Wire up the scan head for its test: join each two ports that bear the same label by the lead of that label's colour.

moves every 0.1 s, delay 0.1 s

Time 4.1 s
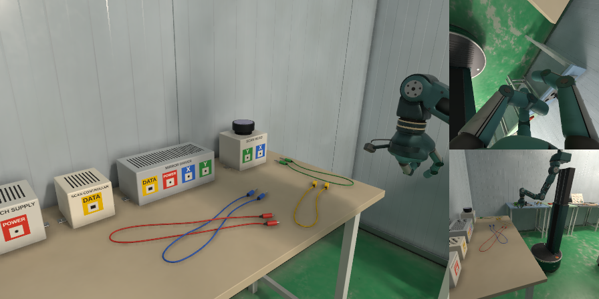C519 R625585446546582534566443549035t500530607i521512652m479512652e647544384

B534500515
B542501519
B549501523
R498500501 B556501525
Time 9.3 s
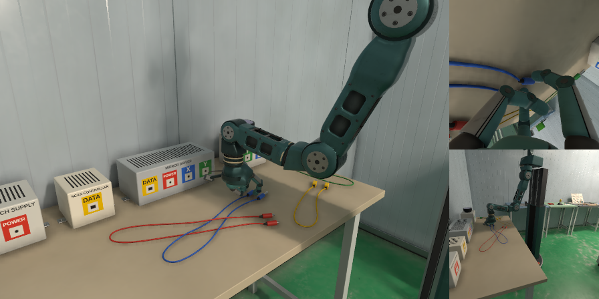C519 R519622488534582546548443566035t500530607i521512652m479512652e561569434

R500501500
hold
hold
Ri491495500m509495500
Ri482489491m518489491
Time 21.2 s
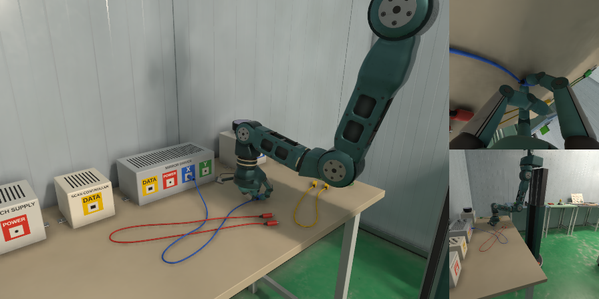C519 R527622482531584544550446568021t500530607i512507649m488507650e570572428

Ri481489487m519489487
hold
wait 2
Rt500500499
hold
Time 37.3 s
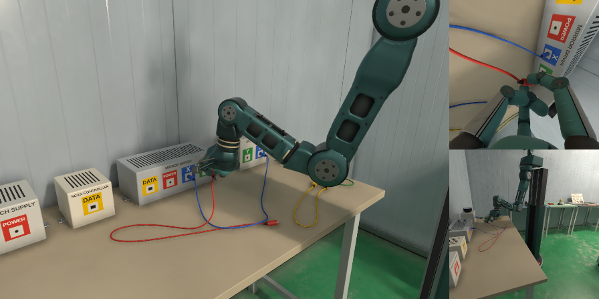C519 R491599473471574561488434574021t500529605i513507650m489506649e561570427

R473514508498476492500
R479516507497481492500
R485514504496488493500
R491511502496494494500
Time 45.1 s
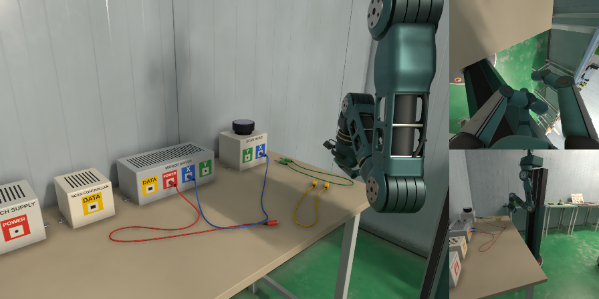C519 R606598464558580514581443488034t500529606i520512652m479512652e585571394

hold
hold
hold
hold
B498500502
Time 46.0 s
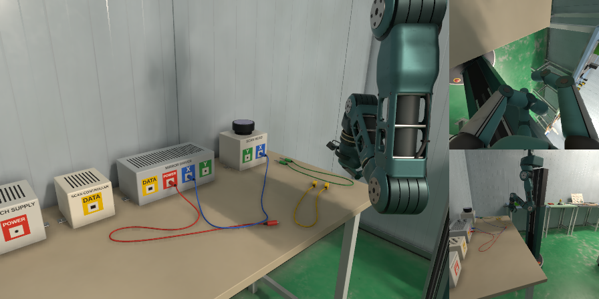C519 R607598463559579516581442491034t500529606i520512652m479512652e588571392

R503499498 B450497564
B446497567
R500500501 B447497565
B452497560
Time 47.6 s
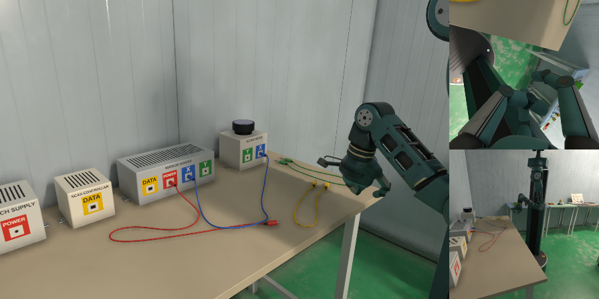C519 R590598444542580544575443534034t500529606i520512652m479512652e609571373

R500499499 B557503556
B550503549
B541502539
B530501527
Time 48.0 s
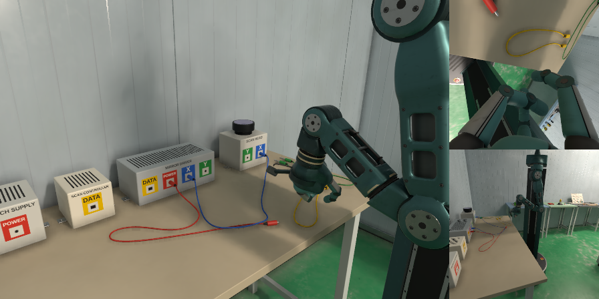C519 R554598434533579551567442547034t500529606i520512652m479512652e584571368

R503500501 B517501515
B507501502
B506501488
B513500473
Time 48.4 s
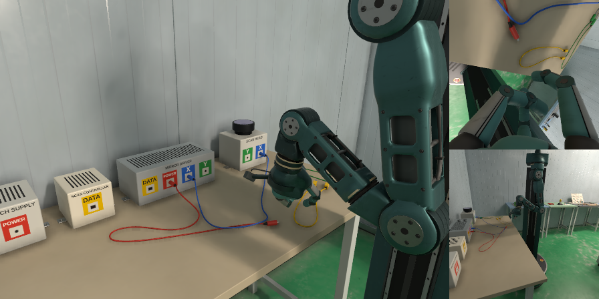C519 R546598431531579552565442549034t500529606i520512652m479512652e580571366

R499500500 B522500459
B530499447
B536499438
B540498431
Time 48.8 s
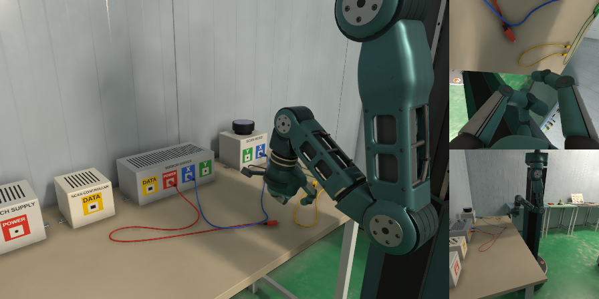C519 R542598434537580548571442540034t500529606i520512652m479512652e564571365

R501500501 B542498426
B543497424
B542497425
B540498430
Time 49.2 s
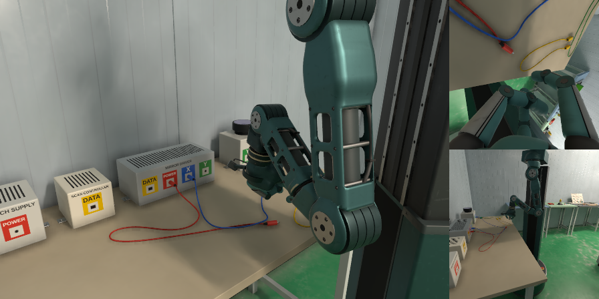C519 R536598438546580540578442526034t500529606i520512652m479512652e547571366

B536498439
B530498447
B523499458
B516499473
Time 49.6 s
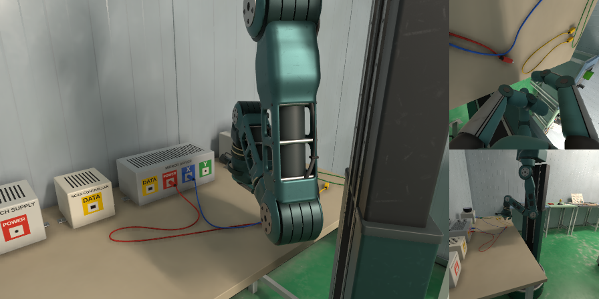C519 R530598444553579529581442509034t500529606i520512652m479512652e525571372

B508500487
hold
hold
hold
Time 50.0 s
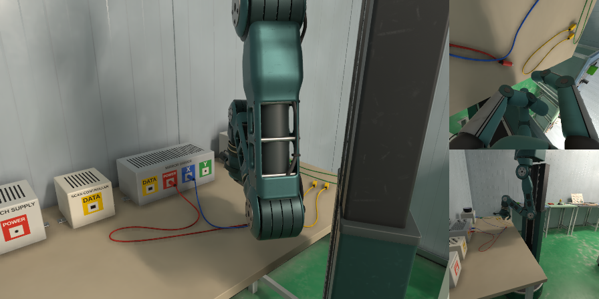C519 R529598446554580527581442506034t500529606i520512652m479512652e523571373

hold
hold
R499513500496500501500
R501527500492499502500
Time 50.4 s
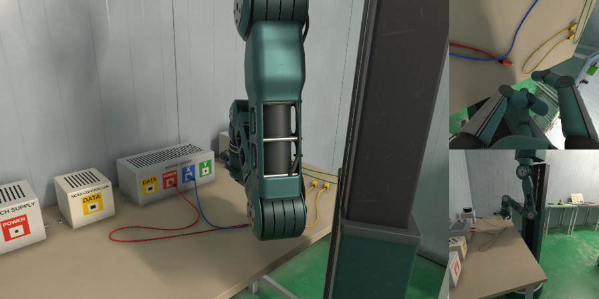C519 R529598445554580527582442506034t500529606i520512652m479512652e523571373

R501538501489499502500
R501543501488499502500
R500538500491499502500
R500529500495499502500
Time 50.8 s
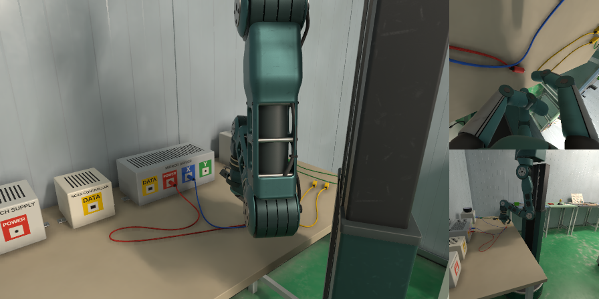C519 R530615445552585514583447517034t500529606i520512652m479512652e521572376

R500518499497500501500
R500509499
R500504500
hold
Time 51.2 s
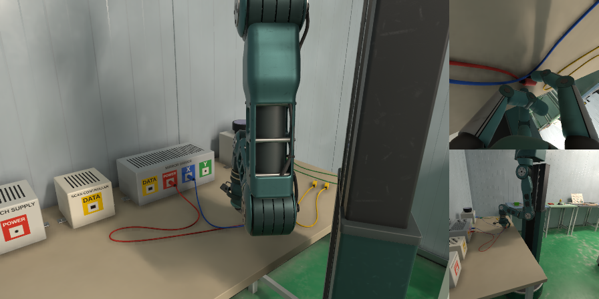C519 R530622445551585511583448519034t500529606i520512652m479512652e520572377

hold
Ri501500501
Ri491495501m509495501
Ri481489490m518490492
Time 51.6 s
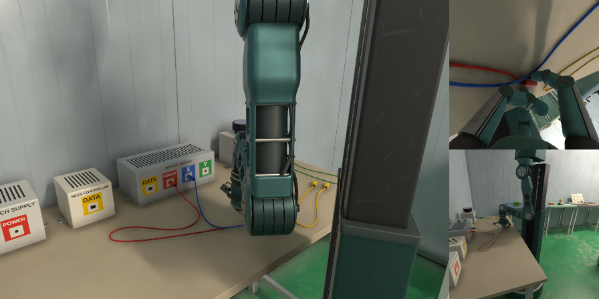C519 R530622445551586511583448519034t500529606i520511652m479512652e520572377

Ri480489489m520489489
Ri483490489m519489488
Rm519489486
hold
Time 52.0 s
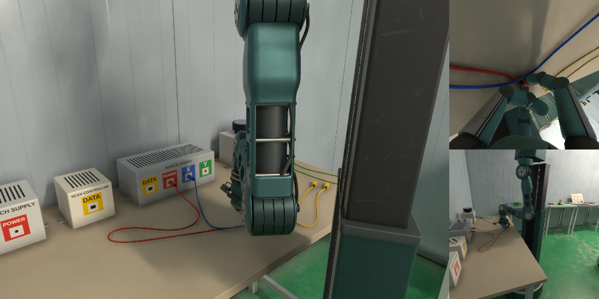C519 R530622445551586511583448519021t500529606i512507650m489506649e520572377

hold
R500500500
Rt500500498
hold
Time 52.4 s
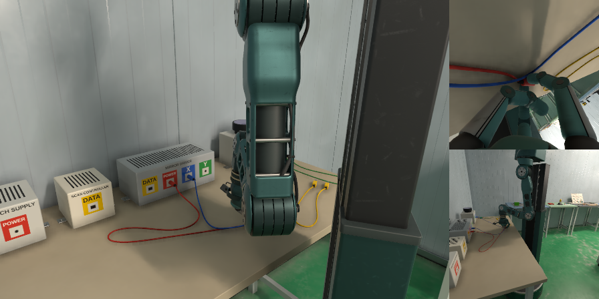C519 R530622445551586511583448519021t500529605i513507650m490506649e520572377

hold
hold
R500485500501500500500
R498468500502498500500
R492456500508493499500
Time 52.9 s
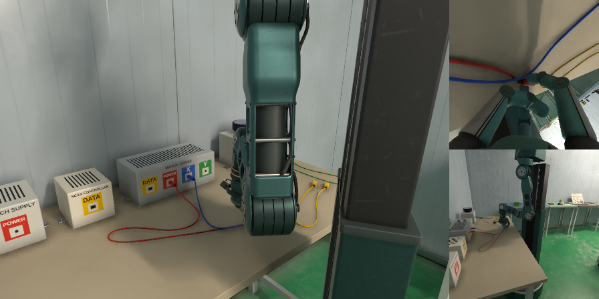C519 R530618445551585512583448519021t500529604i513507650m490506649e520572377

R483452499514488497500
R467461495513485497500
R453475492509483499500
R446488490504481502500
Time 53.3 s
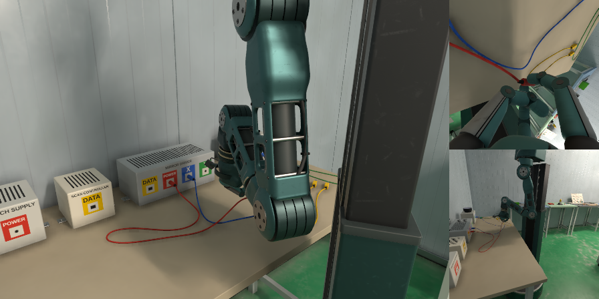C519 R519600444548580536578442525021t500529604i513507650m490506649e526571373

R444496488500479504500
R443499484499477504500
R444500480498476504500
R445501476499474503500
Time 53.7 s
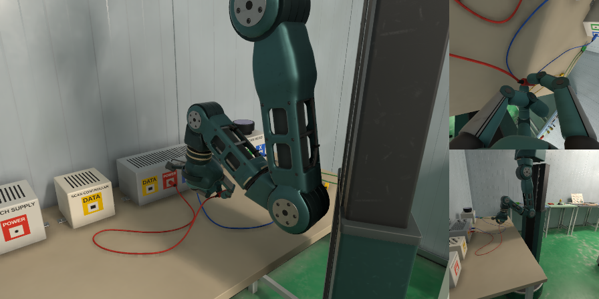C519 R494597438530581550569445548021t500529604i513507650m490506649e534571381

R446501474500472502500
R446501474501471501500
R446501477502471501500
R445502480502471501500
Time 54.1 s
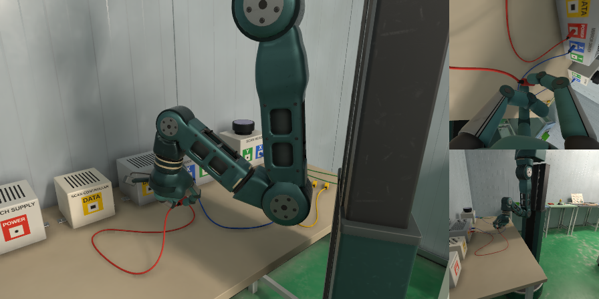C519 R470598428506581558544445571021t500529604i513507650m490506649e531573390

R443502481503471501500
R443501483503473500500
R444500484503474499500
R444500485504475499500
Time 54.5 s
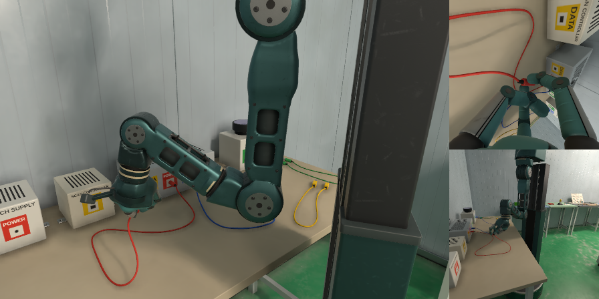C519 R445598420481578560512442580021t500529604i513507650m490506649e518574394

R443501485504476499500
R443501485503477498500
R444501486502478496500
R444504486501480493500
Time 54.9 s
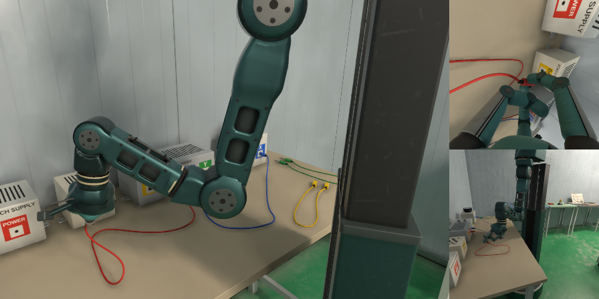C519 R419598412463576554482437575021t500529604i513507650m490506649e500572394

R445508487500481490500
R454513489498483488500
R467518492496486486500
R480517496497491490500
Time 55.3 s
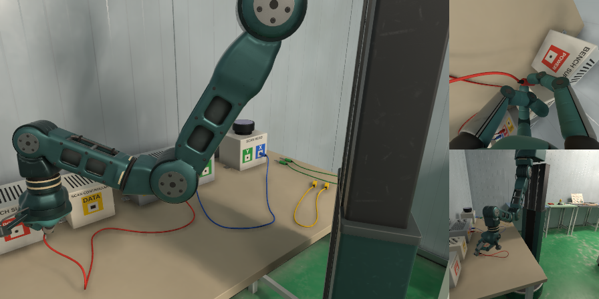C519 R398603407463582543452443567021t500529604i513507650m490506649e477563394

R490514498498495495500
R497508499
hold
hold
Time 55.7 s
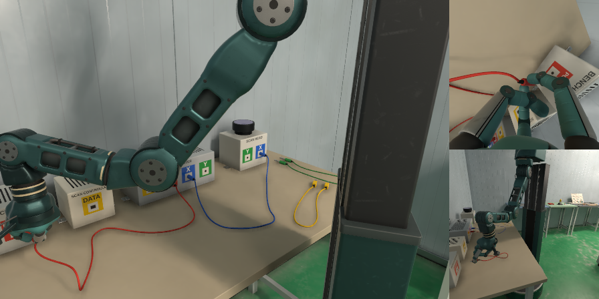C519 R393608406466586539444449565021t500529604i513507650m490506649e468557394

hold
hold
hold
hold
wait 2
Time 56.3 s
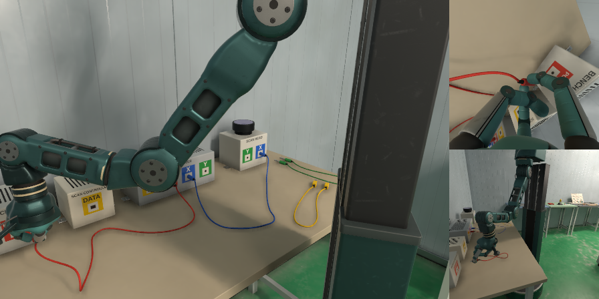C519 R393608406466586539444448565021t500529604i513507650m490506649e469558394

R493503500
R486506501
R480507504501500500500
R477507508
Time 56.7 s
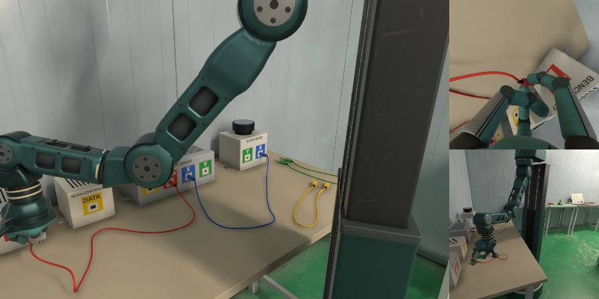C519 R389610406466586539444448565021t500529604i513507650m490506649e466556394

R480505509
R485503510500499501500
R490501508
R494500507
